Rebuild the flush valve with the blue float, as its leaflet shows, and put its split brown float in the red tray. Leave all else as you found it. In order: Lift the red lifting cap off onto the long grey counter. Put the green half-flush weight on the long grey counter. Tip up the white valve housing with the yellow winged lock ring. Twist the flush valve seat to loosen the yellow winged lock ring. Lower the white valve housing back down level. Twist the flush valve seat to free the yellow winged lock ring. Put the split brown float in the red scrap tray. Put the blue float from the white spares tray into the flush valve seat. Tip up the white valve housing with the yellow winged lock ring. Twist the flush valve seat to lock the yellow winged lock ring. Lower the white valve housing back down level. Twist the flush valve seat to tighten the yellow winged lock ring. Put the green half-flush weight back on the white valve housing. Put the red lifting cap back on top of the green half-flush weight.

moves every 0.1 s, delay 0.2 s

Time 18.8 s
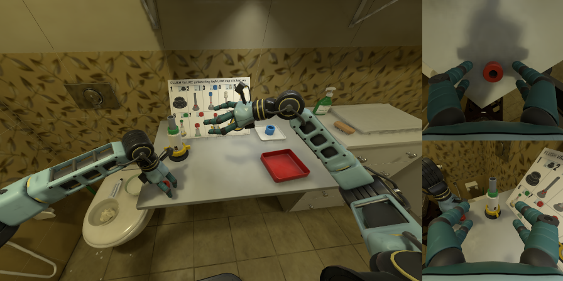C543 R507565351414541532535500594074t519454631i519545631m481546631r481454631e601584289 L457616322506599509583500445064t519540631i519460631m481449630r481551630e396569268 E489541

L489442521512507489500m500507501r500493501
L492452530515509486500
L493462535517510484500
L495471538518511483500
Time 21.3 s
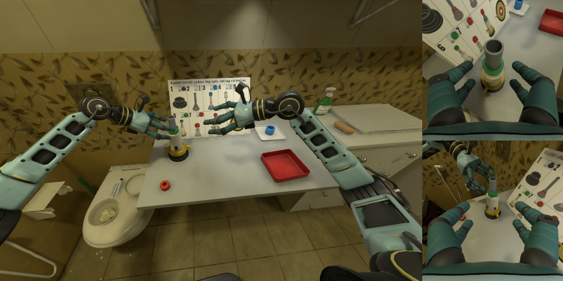C543 R507565350415541532535500594074t519454631i519545631m481546631r481454631e601584289 L461583364562564545559500419064t519540631i519460631m481460631r481540631e400570272 E489541

L510499506
L505499502
L502499500500500500500
hold
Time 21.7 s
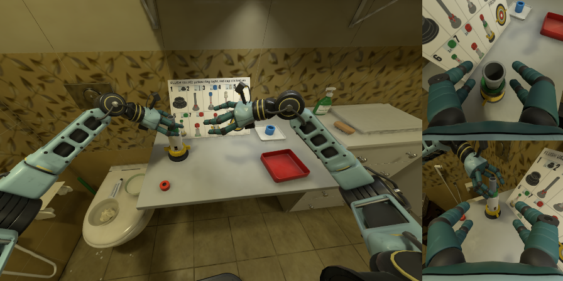C543 R507565350415541532535500594074t519454631i519545631m481546631r481454631e601584289 L466583368562564545559500419064t519540631i519460631m481460631r481540631e403569275 E489541

hold
hold
Lt500494500i500506500m500506500r500494500
Lt500488500i500512500m500512500r500488500
Lt500488500i500512500m500512500r500488500
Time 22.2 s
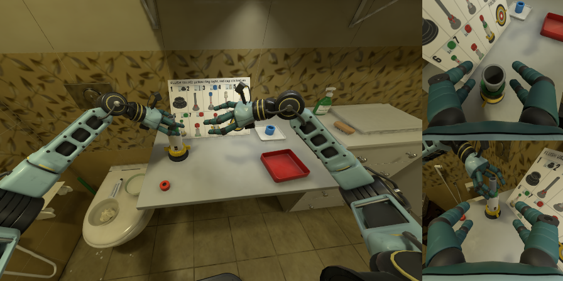C543 R507565350415541532535500594074t519454631i519545631m481546631r481454631e601584289 L466583368562564545559500419062t519539631i519460631m481460631r481540631e403569275 E489541

Lt500497500i500504500m500504500r500496500
Lt500492498i500512498m500512498r500488498
Lt500497500i500505500m500505500r500495500
Lt500491498i500512497m500513497r500487497
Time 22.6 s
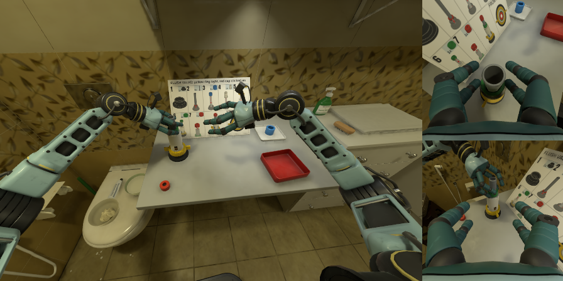C543 R507565350415541532535500594074t519454631i519545631m481546631r481454631e601584289 L466583368562564545559500419042t519529631i519471631m481471631r481529631e403569275 E489541

Lt500486496i500521493m500525492r500475492
L500498499t500501501i500498501m500502500r500497500
L500487499m500502500
L500475499
